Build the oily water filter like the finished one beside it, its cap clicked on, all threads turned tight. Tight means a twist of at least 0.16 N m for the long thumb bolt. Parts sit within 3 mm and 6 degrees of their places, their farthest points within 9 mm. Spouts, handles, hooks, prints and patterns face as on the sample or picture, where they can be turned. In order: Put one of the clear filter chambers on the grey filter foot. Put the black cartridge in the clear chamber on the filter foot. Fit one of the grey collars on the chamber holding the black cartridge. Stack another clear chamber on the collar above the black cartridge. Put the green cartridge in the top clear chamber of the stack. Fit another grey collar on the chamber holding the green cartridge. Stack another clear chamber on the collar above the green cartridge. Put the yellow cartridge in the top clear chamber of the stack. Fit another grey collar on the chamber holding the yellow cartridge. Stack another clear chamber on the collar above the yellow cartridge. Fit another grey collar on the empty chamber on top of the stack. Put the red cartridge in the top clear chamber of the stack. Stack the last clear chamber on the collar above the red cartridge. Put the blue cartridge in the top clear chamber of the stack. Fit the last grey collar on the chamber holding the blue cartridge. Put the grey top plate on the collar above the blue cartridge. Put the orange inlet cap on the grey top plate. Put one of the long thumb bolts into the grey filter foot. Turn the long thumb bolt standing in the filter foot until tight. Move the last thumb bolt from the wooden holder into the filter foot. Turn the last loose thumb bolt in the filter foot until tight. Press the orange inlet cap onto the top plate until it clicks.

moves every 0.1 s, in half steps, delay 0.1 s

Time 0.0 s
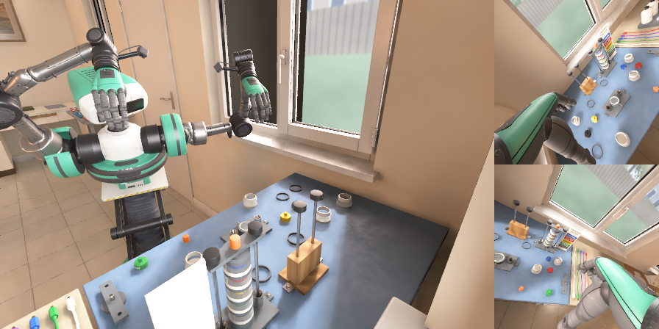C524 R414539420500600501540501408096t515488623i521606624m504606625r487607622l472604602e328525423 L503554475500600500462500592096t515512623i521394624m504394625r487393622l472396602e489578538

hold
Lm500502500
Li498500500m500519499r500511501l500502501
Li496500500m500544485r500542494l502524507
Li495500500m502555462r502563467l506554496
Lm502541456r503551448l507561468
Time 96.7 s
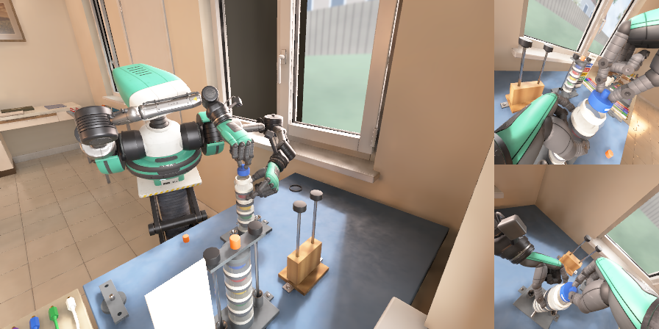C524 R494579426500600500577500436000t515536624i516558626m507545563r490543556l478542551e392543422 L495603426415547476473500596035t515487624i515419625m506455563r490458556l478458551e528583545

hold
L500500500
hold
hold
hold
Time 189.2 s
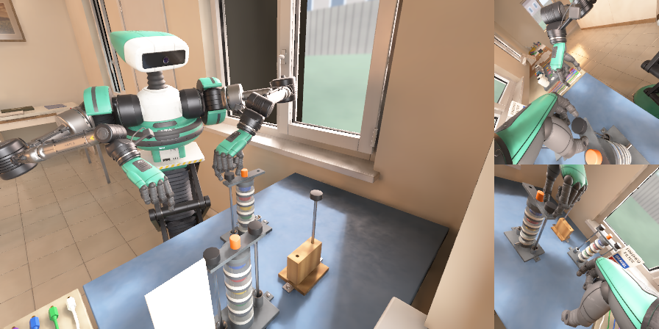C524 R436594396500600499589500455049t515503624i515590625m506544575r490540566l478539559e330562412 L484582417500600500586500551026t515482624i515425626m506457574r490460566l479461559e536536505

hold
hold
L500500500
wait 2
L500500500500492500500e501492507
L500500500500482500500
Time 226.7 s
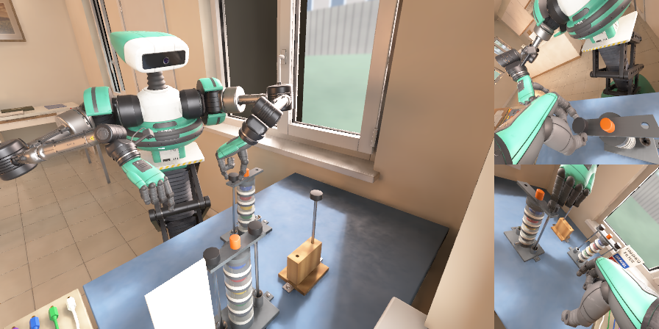C524 R436594396500600499589500455049t515503624i515590625m506544575r490540566l478539559e331562411 L486582415499600500594501466015t516475624i515434625m507455563r490458556l478458551e529540485

L501500501499538499500
hold
hold
L501500501501500499500
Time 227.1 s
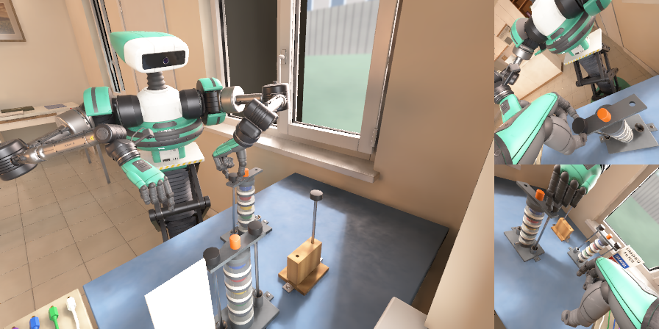C524 R436594396500600499589500455049t515503624i515590625m506544575r490540566l478539559e331562411 L487582415499600500583500444015t515475624i515434625m507455563r490457556l478458551e525538478

L500500500
hold
Lt501489497i501510497
L500500500499498499500t500497500i500502500
Lt500501500i500499500
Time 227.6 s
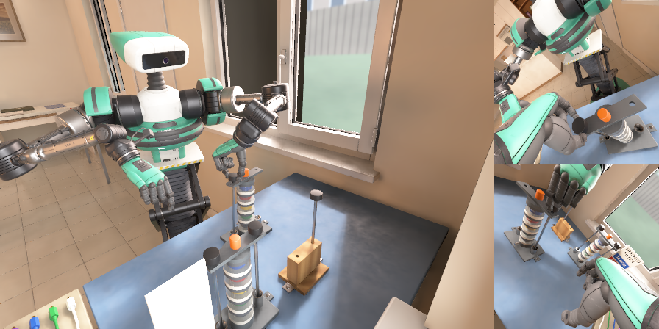C524 R436594396500600499589500455049t515503624i515590625m506544575r490540566l478539559e331562411 L486582415500600501583501444015t515475624i515434625m507455563r490457556l478458551e525538478

L501500501t500501500i500499500
Lt500502500i500498500
Lt500502500i500498500
L500500500500494500500t500506500i500493500m500501503r500501502l500501501
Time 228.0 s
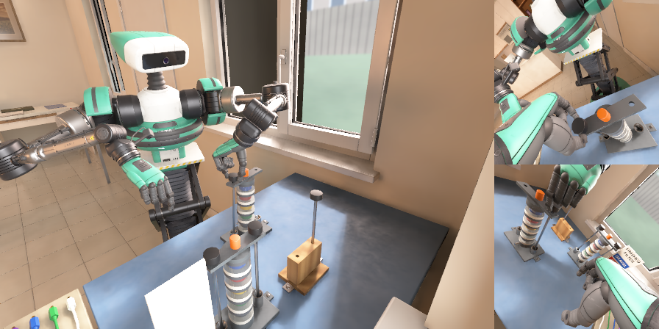C524 R436594396500600499589500455049t515503624i515590625m506544575r490540566l478539559e331562411 L487582415500600500583500445019t514477625i515432625m507455563r490457556l478458551e525538478

L500500500500476500500t500504500m500501506r501504503l501503503
L500498500500458500500t501503500r500501505l500501504
L500498500500442500500m500500506r500501504l501502504e526498547
L501498501501438501500m499500506r500500506l501501506
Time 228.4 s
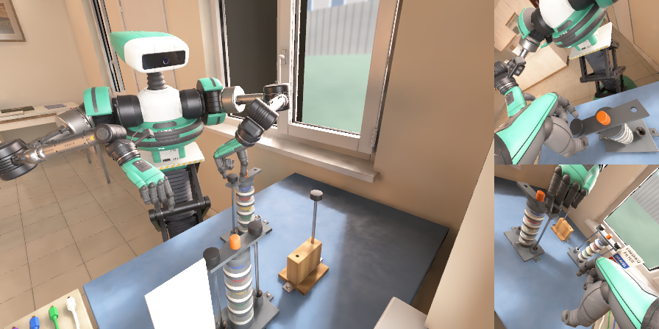C524 R436594396500600500589500455049t515503624i515590625m506544575r490540566l478539559e330562411 L487582415500600500591500458026t514482625i515425625m507456568r490460559l478460553e527539481

L500498503501452501500r500501505l501501504
L499500501499470501500r500500504
Lm500500501r500500502l500500501
L499498499500496500500l500500501
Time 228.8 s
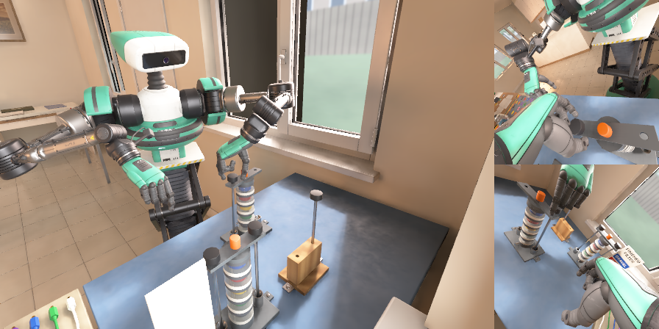C524 R436594396500600499589500455049t515503624i515590625m506544575r490540566l478539559e330562412 L487583415500600500600500491026t515482625i515425625m506457573r490460565l479461559e531539489

L500498500
hold
hold
hold
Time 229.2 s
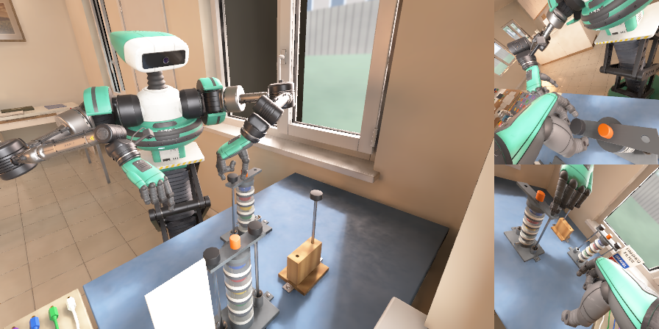C524 R436594396500600499589500455049t515503624i515590625m506544575r490540566l478539559e330562411 L487582415500600500600500493026t515482625i515425625m506457574r490460566l479461560e531539490

hold
hold
hold
L500498497500512500500
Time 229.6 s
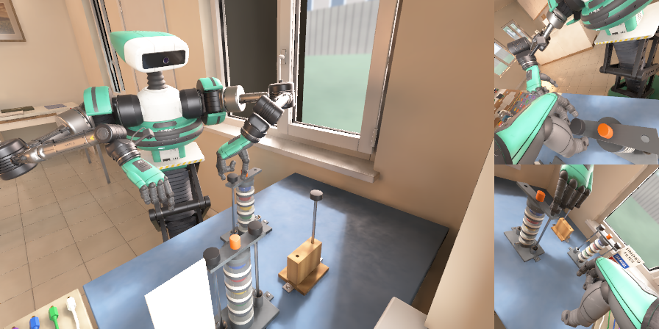C524 R436594396500600499589500455049t515503624i515590625m506544575r490540566l478539559e330562411 L487582415500600500600500493026t515482625i515425625m506457574r490460566l479461560e531539490

L499498496500522500500
L497498494500524500500
L499500496500520500500t500496500i500502500e490496480
Lt500491500i500508500
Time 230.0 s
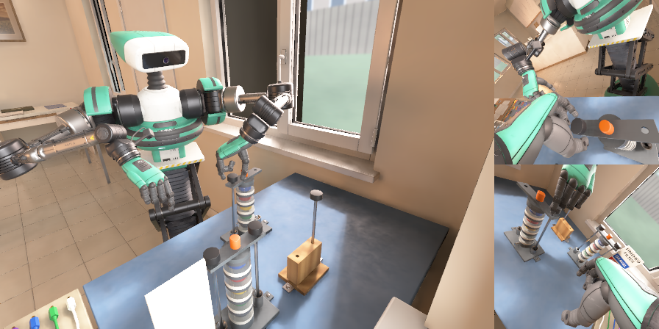C524 R436594396500600499589500455049t515503624i515590625m506544575r490540566l478539559e330562411 L487582414500600500598500482026t515482625i515425625m506457574r490460566l479461560e530539486

Lt500487500i500512500
Li501511500
Lt500491498i501508498r500500499l500500499
Lt502479493i503520493m500500497r500500497l501500498
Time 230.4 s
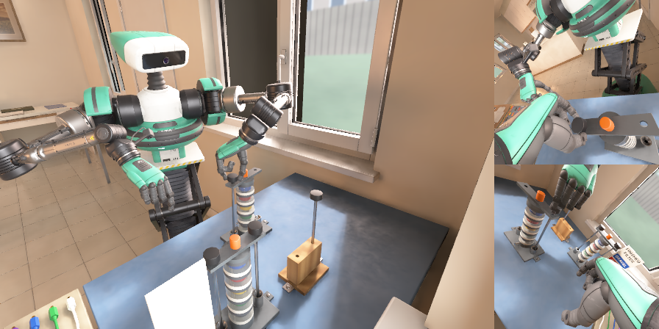C524 R436594396500600499589500455049t515503624i515590625m506544575r490540566l478539559e331562411 L487582414500600500597500477015t515474625i515431626m506457574r490460566l479461560e529538485

L500500500500504500500t504467486i505531486l501500497
L500500500500526500500t504467486i505532487m500500497r500500497
L499498501500550500500t504465485i505534485m500500497r500500497l501499497
L500500500499562499500m500500497r500500497e470496452
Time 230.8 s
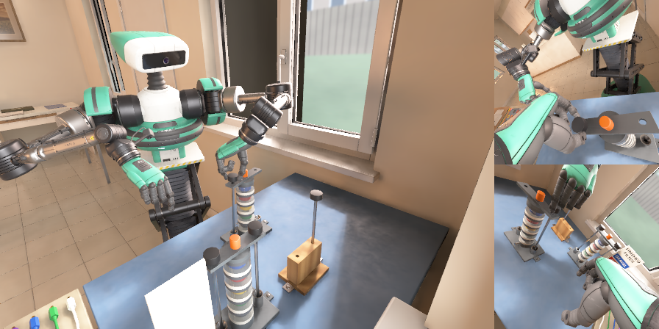C524 R436594396500600499589500455049t515503624i515590625m506544575r490540566l478539559e331562411 L487582414500600500595500470013t514472624i519433625m506457571r490460563l479461557e528539483

L500500500499562499500t507466486m500500497r500500497l500500498
L500498500500540500500i504533486m500500497r500500497l500500498
hold
Lt507465485m500500497r500499498l500499498
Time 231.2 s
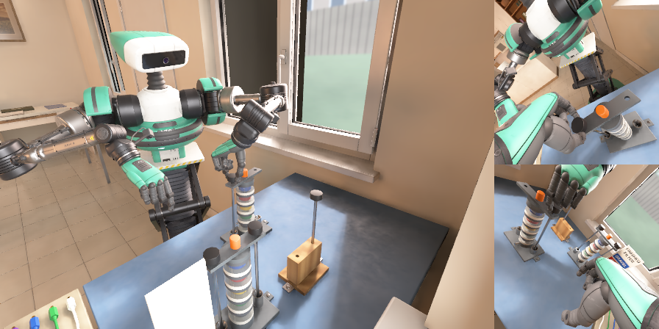C524 R436594396500600499589500455049t515503624i515590625m506544575r490540566l478539559e330562411 L486582414500600500577500436013t514472624i516433625m506457567r490460560l479461554e523539475

hold
hold
Lt504465485m500499498r499499498l500499499
hold
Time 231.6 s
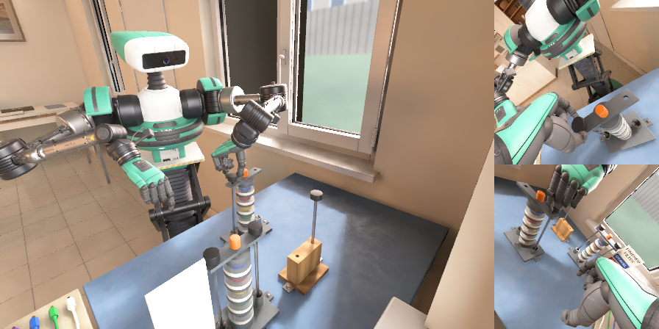C524 R436594396500600499589500455049t515503624i515590625m506544575r490540566l478539559e330562411 L487582414500600500576501436013t517472624i515433625m506457564r490459558l479460552e523539475

hold
Lm500499500r500498499l500499499
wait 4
Lt501482495i503518495
Lt501500500i500501500
Lt500501500i500499500
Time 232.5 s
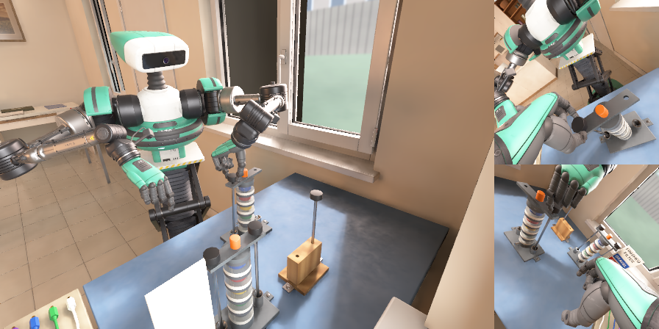C524 R436594396500600499589500455049t515503624i515590625m506544575r490540566l478539559e330562411 L487582414500600500577501436014t516473625i515432625m506455563r490457556l478458551e523539475

Lt500501500i500499500
Lt500501500i500498500
L500498500499496499500t500502500i500498500
L500498500500480500500t499509499i500492499m500501504r500502504l500502503
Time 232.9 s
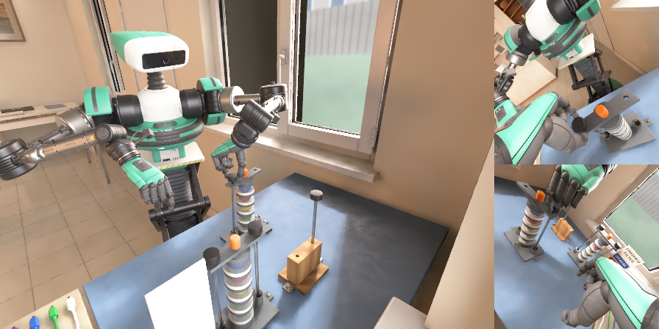C524 R436594396500600499589500455049t515503624i515590625m506544575r490540566l478539559e330562411 L487582414500600500577500436018t517475625i515429626m506455563r490457556l478458551e523539475

L500498500500462500500t499507500i500494500m500500506l500501503
L501500501500444500500i500497500m500500506r500502507l501502506e528496543
L501498501500438500500i500501500m500500506r500500504l501501503
L501498501500448500500m500501505r500500504
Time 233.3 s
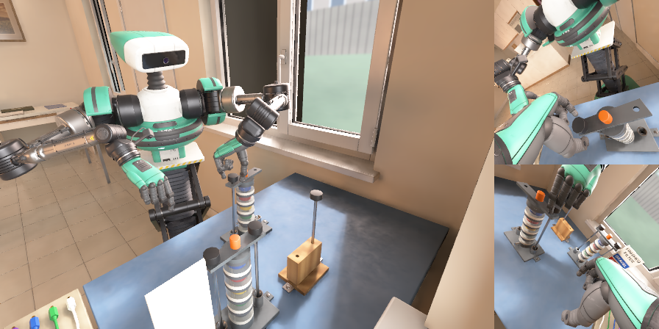C524 R436594396500600500589500455049t515503624i515590625m506544575r490540566l478539559e330562411 L487582414500600500592500462028t516482625i515424625m506455569r490459561l478460555e526539480

L499498501500466500500t499499500m500501504r500500502l500500502
L500498500500484500500r500500502
Lr500500502
L500500500l500500502
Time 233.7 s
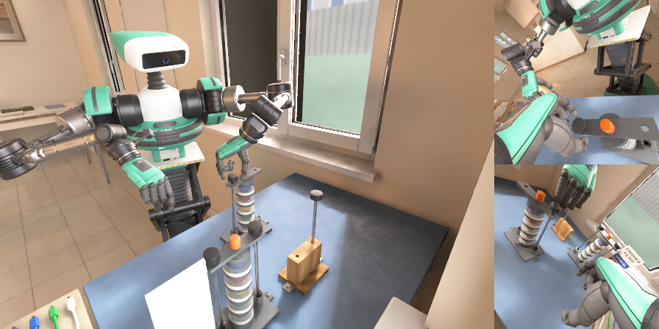C524 R436594396500600499589500455049t515503624i515590625m506544575r490540566l478539559e330562411 L487582414500600500598500482026t515482625i515425625m506456574r490459564l478460558e530538486

L500500500499500501500r500501501
Lr500501501l501500501
Ll501501501
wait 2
L499500501500490500500
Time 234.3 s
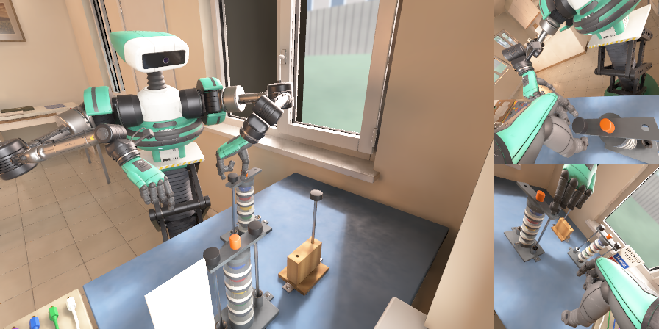C524 R436594396500600499589500455049t515503624i515590625m506544575r490540566l478539559e330562411 L487582414500600500598500482026t515482625i515425625m506456574r490460566l479461560e530539486

L500500503500482500500
L501498504500480500500
L501498501500484500500t500496500i500502501
L500498500500490500500t500491500i500508501
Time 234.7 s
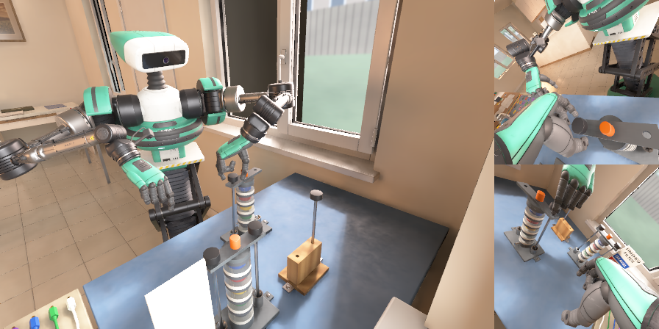C524 R436594396500600499589500455049t515503624i515590625m506544575r490540566l478539559e330562411 L487582414500600500600500492026t515482625i515425625m506456574r490460566l479461560e531539489

L500500500t500487500i500512500
Lt500496499i500505499
Lt501485496i502515496m500500499r500499498l500499498
Lt503473490i505527490m500500497r500500497l501500497
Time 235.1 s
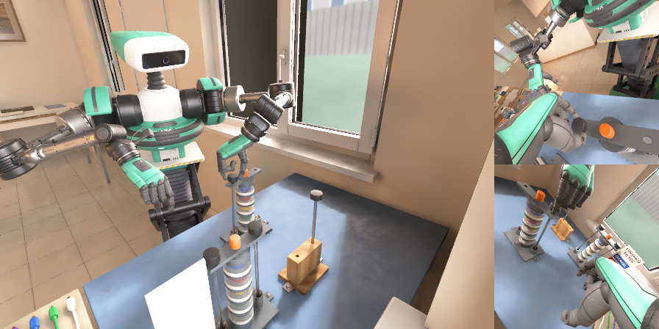C524 R436594396500600499589500455049t515503624i515590625m506544575r490540566l478539559e330562411 L487582414500600500600500496016t514474625i515431626m506456574r490460566l479461560e531539490

L500498500500504500500t504465485i506534485l501500497
L499498501500524500500t504466486m500500497r500500497l501500497e490494477
L499500501500550500500i504534485m500500497r500500497
L500500500500564500500t505467486m500500497r500500497l500500498
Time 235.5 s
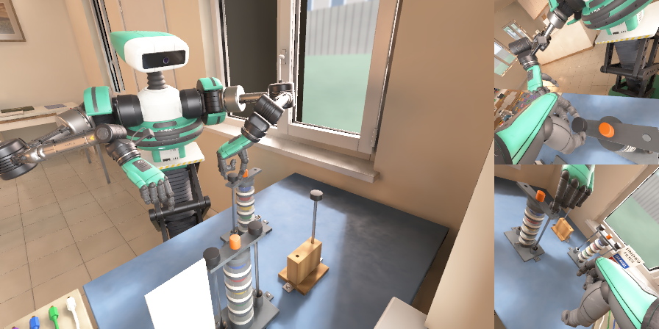C524 R436594396500600499589500455049t515503624i515590625m506544575r490540566l478539559e330562411 L487582414500600500599500490013t514472624i516432625m506456571r490460563l479461557e531539489

L499500499500562500500m500500497r500500497l500500498
L500500500500538500500
L500500500501514499500m500500497r500499497l500499498
Le496492496
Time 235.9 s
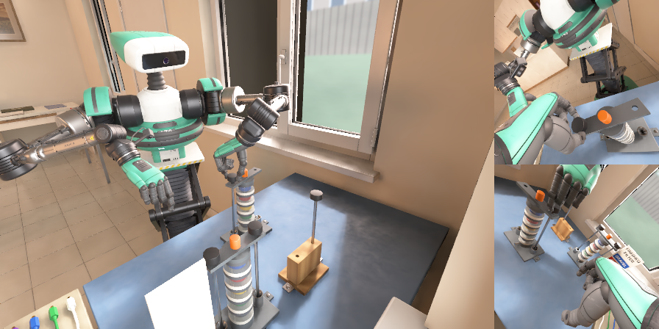C524 R436594396500600499589500455049t515503624i515590625m506544575r490540566l478539559e331562411 L487582414499600500588501452013t514472624i516432625m506456567r490460560l479461554e526539479

Lt506467486m500500497l500499498
L499500501499500499500m500499498r499499498
hold
hold
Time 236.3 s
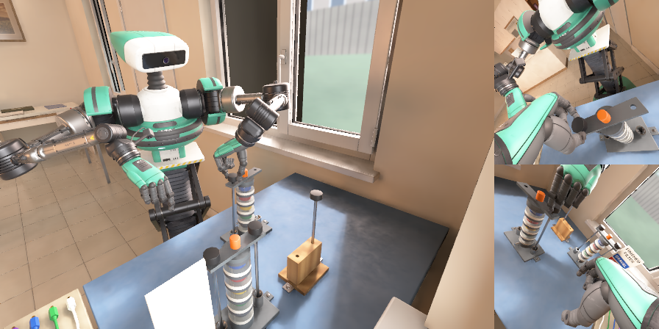C524 R436594396500600499589500455049t515503624i515590625m506544575r490540566l478539559e330562411 L487582414500600500587500452013t515472624i516432625m506456564r490459557l479459552e525538479

Lm500499499r500498499l500499499
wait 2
Lt503482495i502518495
Lt499500500i500501500m500501501r500501500l500501501
Lt500501500i500499500
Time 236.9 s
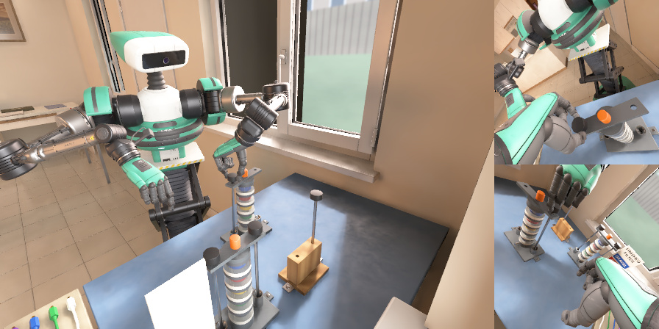C524 R436594396500600499589500455049t515503624i515590625m506544575r490540566l478539559e330562411 L487582414500600500587500452014t515472624i516432625m506454563r490457556l478458551e526538479

Lt500501500i500499500
Lt500501500i500498500
L500500500500494500500t500502500i500498500
L500498500500474500500t501509500i500492500m500501504r500501502l501501502
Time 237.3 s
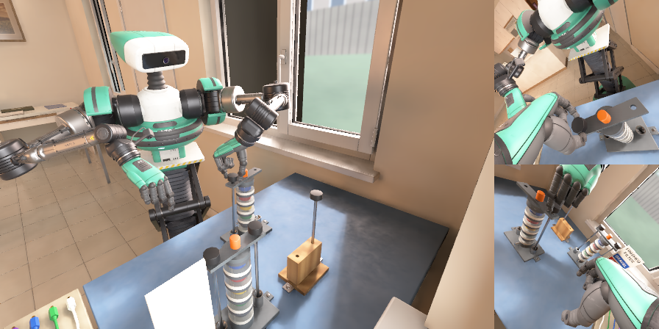C524 R436594396500600499589500455049t515503624i515590625m506544575r490540566l478539559e330562411 L487582414500600500588500452018t514475624i516429626m506455563r490458556l478459551e526538479

L500498500500450500500t501507500i500494500m500500506r500501506l501501505
L501498501500426500500i499497500m500500506r500501505e533500564
L501498501500410500500t500501500i499501500m500500506
L501498501500402500500m500501505r500500502l500500502e534492588
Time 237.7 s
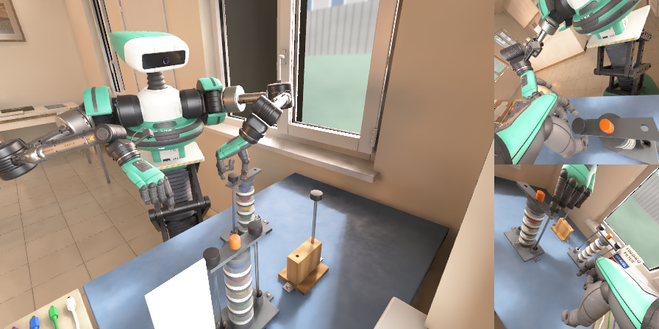C524 R436594396500600500589500455049t515503624i515590625m506544575r490540566l478539559e330562411 L487582414501600500600499490027t515482624i515424626m506456570r490459561l478461556e530538486

L500496500500400503500r500500502
L499496501499400501500m500500502r500500502l500500502
L499498501500402500500r500500502e515486570
L499498501500404500500r500500502l501500502
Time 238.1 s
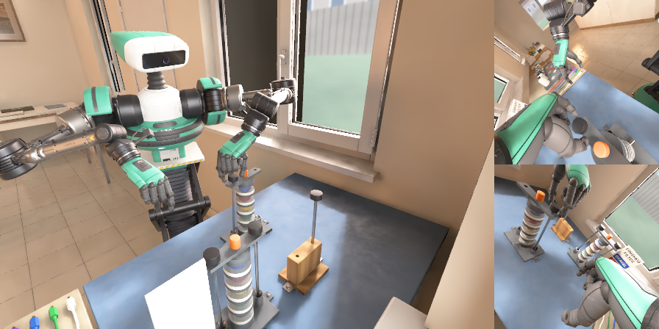C524 R436594396500600499589500455049t515503624i515590625m506544575r490540566l478539559e330562411 L487582414501600500582499558026t515482624i515424626m506457574r490459563l478461558e535537503

L496498501500404503500r500500502
L496498501500406503500
L497498500501406501500e496474501
L499500499503404500500
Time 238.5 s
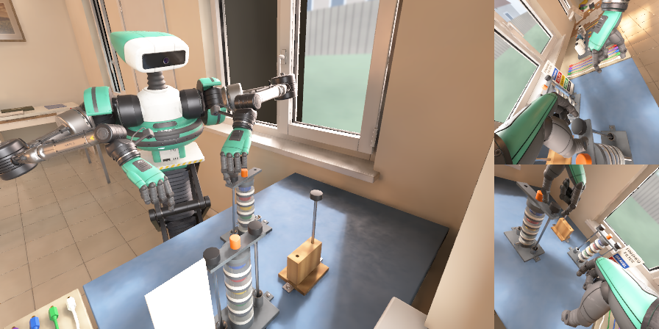C524 R436594396500600500589500455049t515503624i515590625m506544575r490540566l478539559e330562411 L487582414500600500535500594026t515482624i515424626m506457574r490459565l479461559e536534511

L499500499503400500500
L499502499501400499500
L500500500501400499500e470462422
L500500500501402499500
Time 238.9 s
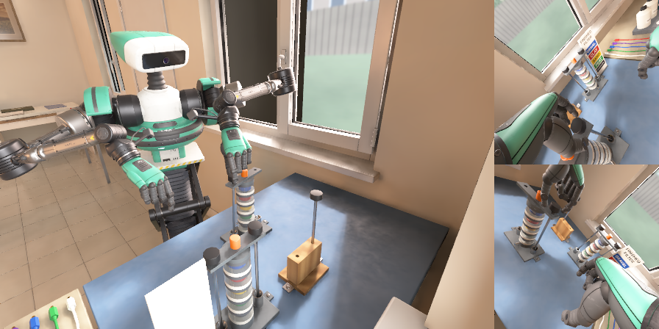C524 R436594396500600499589500455049t515503624i515590625m506544575r490540566l478539559e331562411 L487582414499600500459500591026t515482624i515424626m506457574r490459566l479461559e534528504

L501500499504406499500
L500502500504426499500e463474431
L500502500504448499500
L500500500501472499500
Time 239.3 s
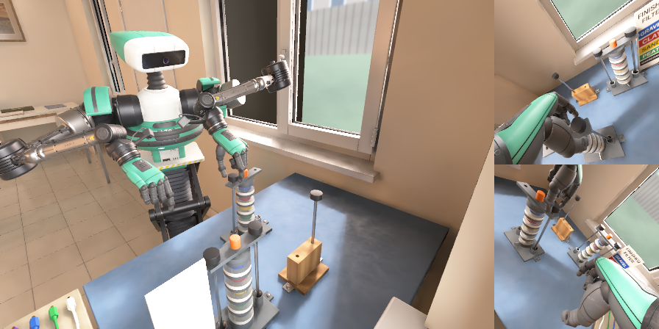C524 R436594396500600499589500455049t515503624i515590625m506544575r490540566l478539559e331562411 L487582414500600499415500553026t515482624i515424626m506457574r490459566l479461559e527522489

hold
hold
hold
hold
hold
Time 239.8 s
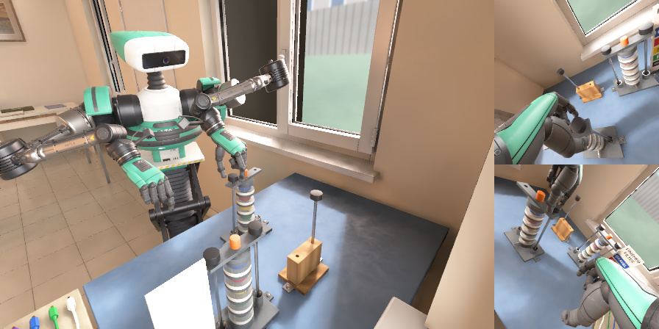C524 R436594396500600499589500455049t515503624i515590625m506544575r490540566l478539559e330562411 L487582414500600500411500546026t515482624i515424626m506457574r490459566l479461559e525521486

hold
L501498501500508500500
L504500502500514500500
L504500502500516500500
L503500500500512500500t500497500i500504500
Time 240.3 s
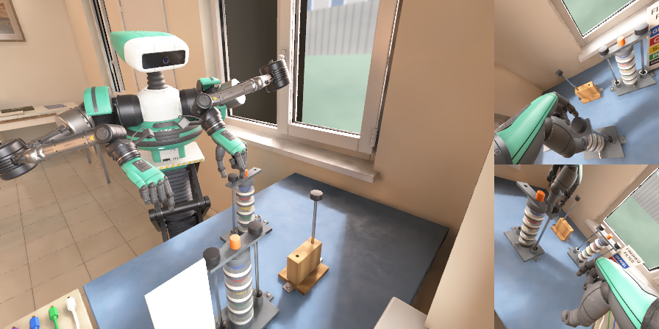C524 R436594396500600499589500455049t515503624i515590625m506544575r490540566l478539559e330562411 L487582414500600500414500550026t515482624i515424626m506457574r490459566l479461559e526521487

Lt500491500i500509500
L500500500t500488500i501513500
Lt500489500i500507500
L501500501500502500500t500500499i500503499
